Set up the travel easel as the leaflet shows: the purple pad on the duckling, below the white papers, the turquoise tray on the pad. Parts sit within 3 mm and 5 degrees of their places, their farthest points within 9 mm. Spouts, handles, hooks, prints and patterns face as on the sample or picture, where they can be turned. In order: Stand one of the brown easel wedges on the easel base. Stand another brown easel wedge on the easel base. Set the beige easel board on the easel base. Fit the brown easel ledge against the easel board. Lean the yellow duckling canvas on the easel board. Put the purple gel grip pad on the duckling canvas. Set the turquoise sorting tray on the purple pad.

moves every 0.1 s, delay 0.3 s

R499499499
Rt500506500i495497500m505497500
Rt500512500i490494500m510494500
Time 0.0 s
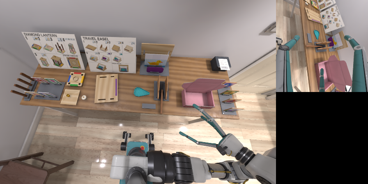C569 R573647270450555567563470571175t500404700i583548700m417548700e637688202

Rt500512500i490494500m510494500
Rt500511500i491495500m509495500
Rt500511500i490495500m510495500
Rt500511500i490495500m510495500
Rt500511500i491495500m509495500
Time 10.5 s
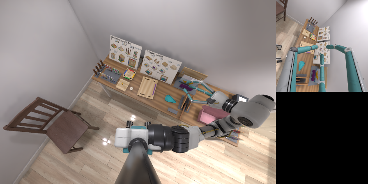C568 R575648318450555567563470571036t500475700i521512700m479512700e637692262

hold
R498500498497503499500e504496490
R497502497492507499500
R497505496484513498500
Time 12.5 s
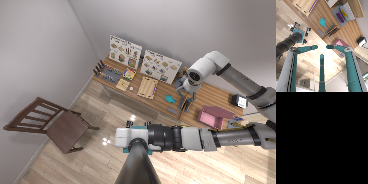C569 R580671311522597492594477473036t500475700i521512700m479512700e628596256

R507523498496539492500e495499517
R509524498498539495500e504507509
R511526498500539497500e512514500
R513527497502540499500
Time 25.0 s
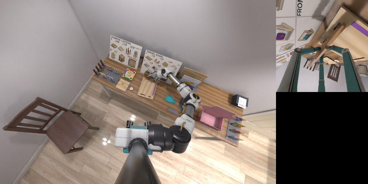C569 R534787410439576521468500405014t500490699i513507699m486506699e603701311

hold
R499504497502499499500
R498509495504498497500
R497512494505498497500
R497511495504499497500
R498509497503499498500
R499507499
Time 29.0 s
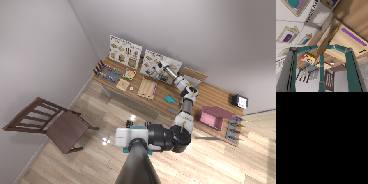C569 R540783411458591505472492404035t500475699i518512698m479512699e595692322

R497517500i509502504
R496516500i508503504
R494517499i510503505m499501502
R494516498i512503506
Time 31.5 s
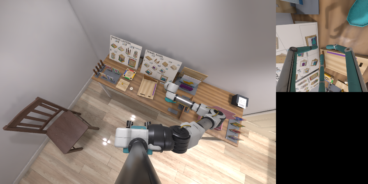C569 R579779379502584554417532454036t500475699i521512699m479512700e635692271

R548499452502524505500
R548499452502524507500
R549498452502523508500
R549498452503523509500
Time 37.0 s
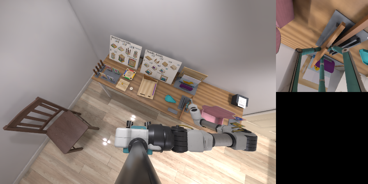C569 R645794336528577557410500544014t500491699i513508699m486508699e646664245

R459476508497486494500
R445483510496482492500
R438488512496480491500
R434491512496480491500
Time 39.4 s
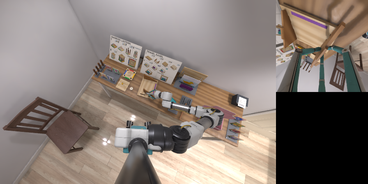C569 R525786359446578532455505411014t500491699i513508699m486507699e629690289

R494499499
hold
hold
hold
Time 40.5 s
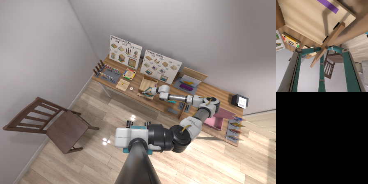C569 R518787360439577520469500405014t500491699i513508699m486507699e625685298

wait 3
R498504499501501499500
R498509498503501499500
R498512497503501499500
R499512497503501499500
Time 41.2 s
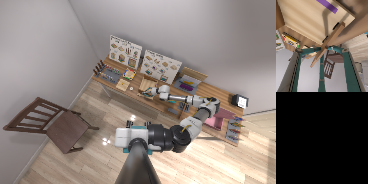C569 R518787360439577520469500405014t500491699i513508699m486507699e625685298

R499510498
R499508499
hold
hold
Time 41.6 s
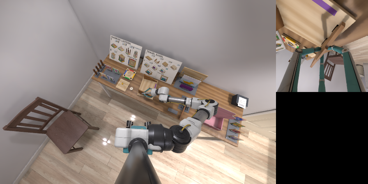C569 R518791360440577523468504405014t500491699i513508699m486507699e624690295

hold
Rt500511496i500500501m501500500
Rt500504499i500500501m501500500
R500497496t500499500i501500500m500499500
R502492494t500497500m499498499
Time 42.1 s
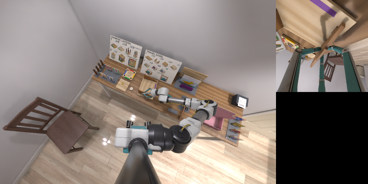C569 R518792360440577524468504405014t500491699i513508699m486508700e624691295

R505483493t500497500i502499499m498499499
R509474494t500498500i503501500m497500500
R511469495t500493500i505503500m494502500
R511470496499500499500t500487500i508504500m492504500
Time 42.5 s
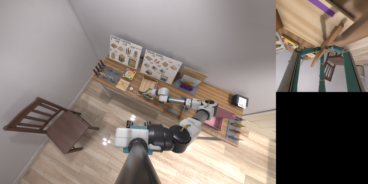C569 R519790359440577524468504405018t500488699i514509699m485509699e626690294

R507477501495499495500t500490500i505503500m494504500
R503485506491497490500i502501500m498502500
R499491511488496487500m502500500
R498494512487496486500
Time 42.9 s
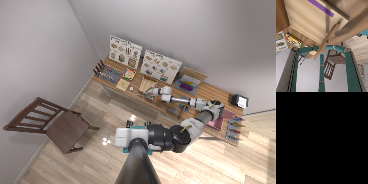C569 R523781358442578522468503405037t500476699i521513699m477512699e630682293

R498495510489497488500
R498496506492497491500
hold
R499498500
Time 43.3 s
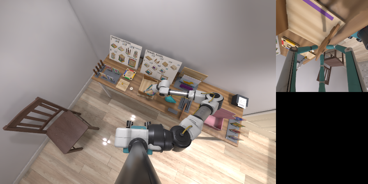C569 R524779361453588509472494404036t500476699i521512699m479512699e623674305

R499498499500500499500
hold
hold
R499499499
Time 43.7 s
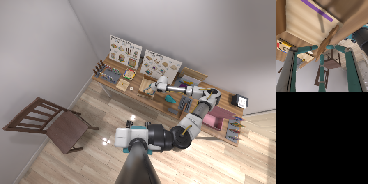C569 R524779362457590504473492404036t500476699i521512699m479512699e621673309

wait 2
R499504497
R498509496
R498512496
R497511498
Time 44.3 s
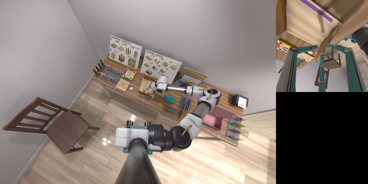C569 R524779362457590505473492404036t500476699i521512699m479512699e621673309

R497511500
R497511500
R497514500
R497516501i504501502
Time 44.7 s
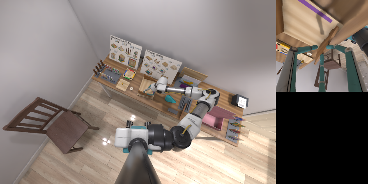C569 R524783361457590505473492404035t500476699i519512698m479512699e620675309

R497517501i506502504
R496518500i509502505m500500501
R495516500i508502505
Ri508503505
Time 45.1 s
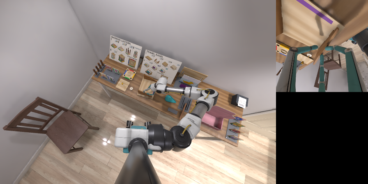C568 R524786363457590505473492404032t500476699i517511697m481512698e618676311

Rm496502503
Ri509503506m495502504
Ri510503506
R494512498i511504506m494502504
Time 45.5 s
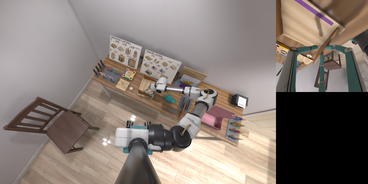C568 R523786364457590505473492404032t500476699i518511697m482511697e617677312

R494507498i512504506m493502504
R496500497i512504506m493503505e503497498
R500491497i513505506m492503505
R504483496m491503504
R507480496m496501501
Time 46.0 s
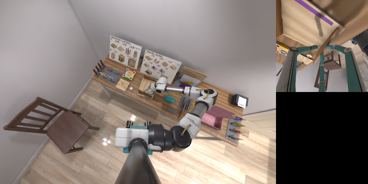C568 R523785363457590505473492404032t500476699i519511699m482511699e617676311

R507480497i495498497m503499497
R505487497i492497496m505498497
Ri492497496
R500497499
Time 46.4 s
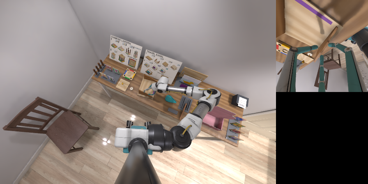C569 R527780361457590505473492404044t500476699i529515703m475514702e622672308

hold
hold
B501500500
B509499502
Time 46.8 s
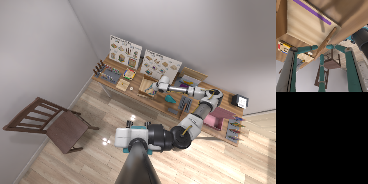C569 R527778361457590505473492404036t500476699i522512700m478512700e623671307

B522497506
B537494509
B548492512
B553491513
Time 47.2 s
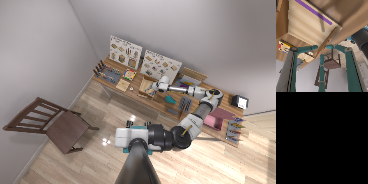C568 R528778363457590505473493404036t500476699i522512700m478512700e623671309

B552491513
B545493511
B534495508
B519498505
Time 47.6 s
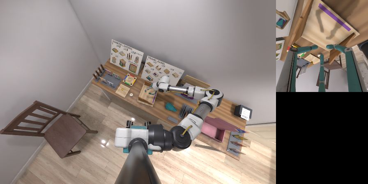C569 R528779361457590505473492404036t500476699i522512700m478512700e623671306

hold
hold
hold
hold
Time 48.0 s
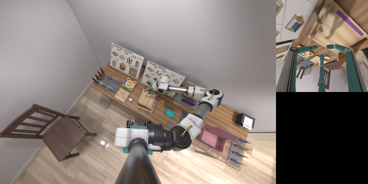C569 R526779360457590504473492404036t500476699i522512700m478512700e621671306

hold
hold
hold
hold
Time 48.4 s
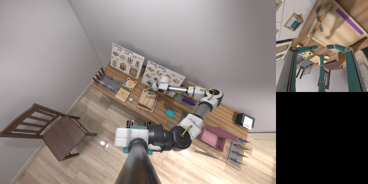C569 R527778361457590505473492404036t500476699i522512700m478512700e623671307

hold
R506497499502501498500
R515494499504503495500
R530489499508506490500
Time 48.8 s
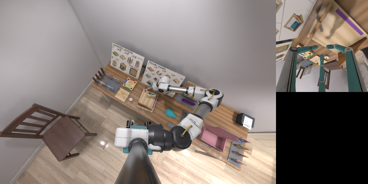C569 R527778361457590505473492404036t500476699i522512700m478512700e623671307

R543484499511508486500
R553481499513509484500
R557479499514508483500
R559478499514508483500
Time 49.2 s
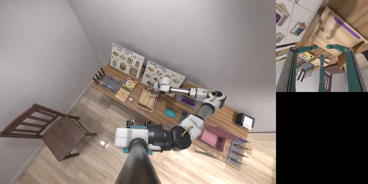C569 R537776362467593514467503406036t500476699i522512700m478512700e628670301

R559477500513507483500
R559477500511506484500
R559477501508505484500
R559478502506504485500e514486471
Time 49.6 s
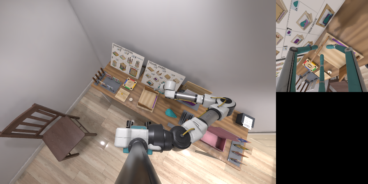C569 R560769364488594532461525412036t500476699i522512700m478512700e636667289

R559477503504503486500e512485473
R560478503501503487500e511485474
R561478503498503488500
R562479504494503489500
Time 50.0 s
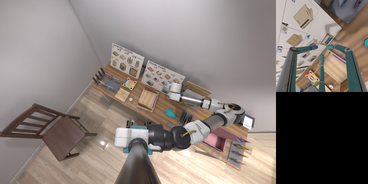C569 R582761365507591540462539416036t500476699i522512700m478512700e641663279

R562480504491503490500
R562481505488504492500
R563483506485505492500
R563486507481507493500e495488519
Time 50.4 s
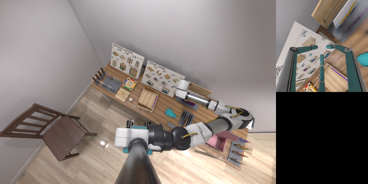C569 R605754367520592535465540415036t500476699i522512700m478512700e643659273

R562490508478508493500
R555493508478509493500
R546497506479509494500
R533499504484507495500
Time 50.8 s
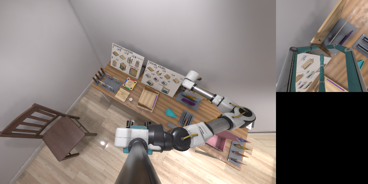C569 R628750368530595513461524411036t500476699i522512700m478512700e641655278

R522500502489505496500
R511499500
hold
hold
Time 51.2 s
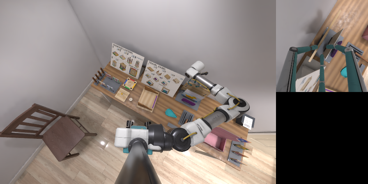C569 R642749368535593490454508411036t500476699i522512700m478512700e636654289

hold
R498499499
hold
hold
hold
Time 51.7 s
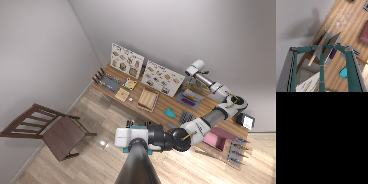C569 R644749368536593488454507412036t500476699i522512700m478512700e636654290

hold
R501504498
R504511497500501500500
R509523495
R513533494
R515541493e497514505
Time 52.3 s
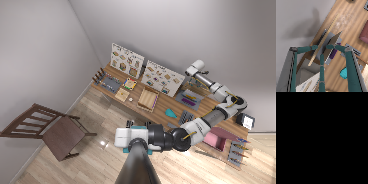C569 R645751368536593488453507412036t500476699i522512700m478512700e636655290

R516543493
R515541493
R514539493
R512531495
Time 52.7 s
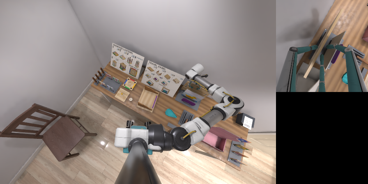C569 R650765366536592487453506412036t500476699i522512700m478512700e635659291

R510524497
R507517499
R505512499
R503506499
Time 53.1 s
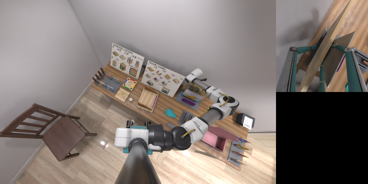C569 R655777365536593487453506412036t500476699i522512700m478512700e633664293

hold
hold
hold
hold
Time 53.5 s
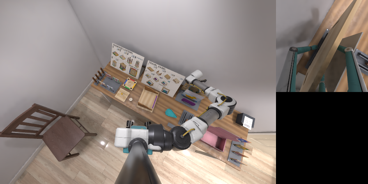C569 R656781365536593488453507412036t500476699i522512700m478512700e633666294

hold
R499498499
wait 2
Rt500508500i494497500m506497500
R499498499t500509499
Rt500509499
Rt500510498i498499500m502499499
Rt500509498
Rt500509499
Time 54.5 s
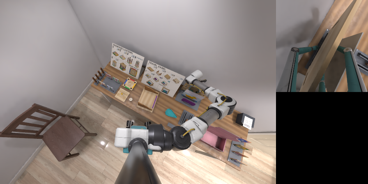C569 R656780365536593488453507412024t500484699i517510700m484510700e633666293

Rt500509498i499499500m501498500
Rt500509498i499497500m501496500
Rt500509497i499494499m502494499
Ri498492499m502492499
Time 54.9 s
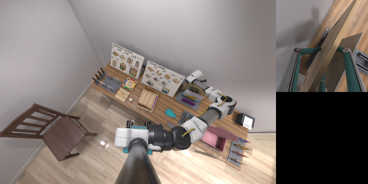C569 R656780365536593488453507412018t500492698i516511700m484511700e633666293

Ri498490498m502490498
Ri498488498m503488498
hold
R499497499
R499490499
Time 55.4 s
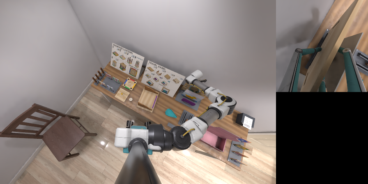C569 R657780365536593488453507412017t500492698i516510700m484510700e633666294

R499481499
R499464499e506485493
R498450499e508479489
R498439499
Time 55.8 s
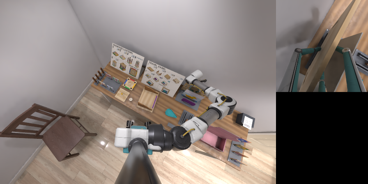C569 R656779364536593488453507412017t500491699i516508700m484508700e633665292

R498436498
R498435499
R498435499
R498436498
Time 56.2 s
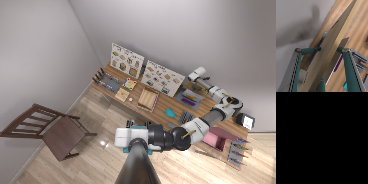C569 R656763365536593488453507412017t500491699i516508700m484508700e637657287

R496437496500497499500e504483488
R489440487501489499500e510484472
R479445476503480498500
R466454465504471496500
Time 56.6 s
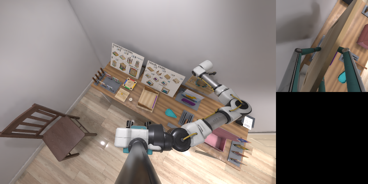C569 R656741364536593488453507412017t500491699i516508700m484508700e639651282

R456463461504466495500
R446477462501464495500
R441490466497465496500
R438503472492469498500
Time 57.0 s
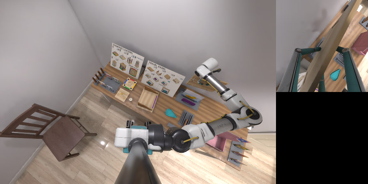C569 R649723357540592502477512403017t500491699i516508700m484508700e644650265

R437512476487473500500
R437520481483477502500
R438525485480479502500e493494538
R440529487479481502500e489493548
